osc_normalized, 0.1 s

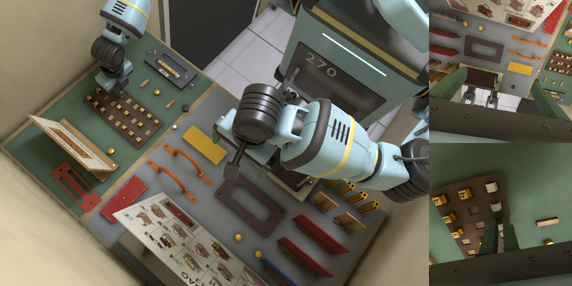R 400 -542 36, 1 1 -100, -100 2 -1, 10. L 459 -61 398, 0 0 -100, 0 -100 0, 110. Base. Camera 729 6 1115, -33 -16 -93, -62 78 9

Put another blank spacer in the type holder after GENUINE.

[-0.044, 0.002, 0.055, 0.000, 0.000, 0.000, 1.00, 0.000, 0.000, 0.000, 0.000, 0.000, 0.000, -1.00, 0.000, 0.000, 0.000]
